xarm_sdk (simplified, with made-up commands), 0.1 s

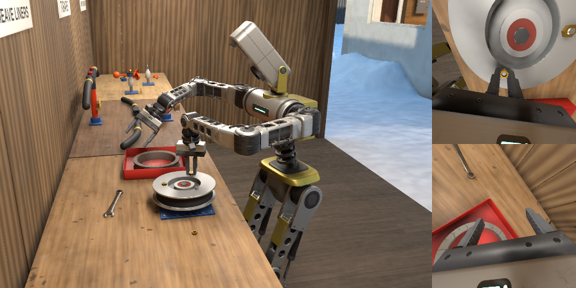R 541 -330 170, 71 5 -70, 58 -61 54, 90. L 421 -5 109, 0 0 -100, 82 -57 0, 16. Base. Camera 1026 1362 753, -44 -84 -33, -89 46 0
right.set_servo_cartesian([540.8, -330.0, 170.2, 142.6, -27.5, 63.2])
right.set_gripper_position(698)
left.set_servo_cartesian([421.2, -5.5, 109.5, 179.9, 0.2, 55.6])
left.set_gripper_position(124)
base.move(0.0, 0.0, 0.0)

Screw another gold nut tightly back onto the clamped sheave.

right.set_servo_cartesian([541.1, -329.6, 170.1, 142.6, -27.4, 63.2])
left.set_servo_cartesian([421.8, -2.6, 108.5, 180.0, -0.2, 28.1])
left.set_gripper_position(61)
